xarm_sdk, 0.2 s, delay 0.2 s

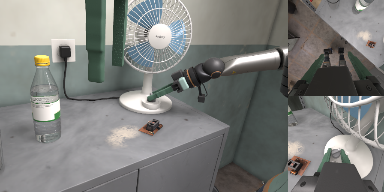R 380 -492 56, 81 -9 -57, -11 -99 0, 30. L 406 -61 259, 0 0 -100, 0 -100 0, 80. Camera 317 212 326, 12 -92 -36, -98 -17 9
right.set_servo_cartesian([380.1, -492.2, 56.2, -179.8, -54.9, -6.3])
right.set_gripper_position(324)
left.set_servo_cartesian([406.3, -61.3, 258.6, 179.9, 0.0, 0.1])
left.set_gripper_position(850)

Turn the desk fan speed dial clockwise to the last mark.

right.set_servo_cartesian([380.5, -494.5, 56.4, -179.9, -54.7, -23.1])
right.set_gripper_position(212)
left.set_servo_cartesian([406.3, -61.7, 258.6, 180.0, 0.0, 0.1])
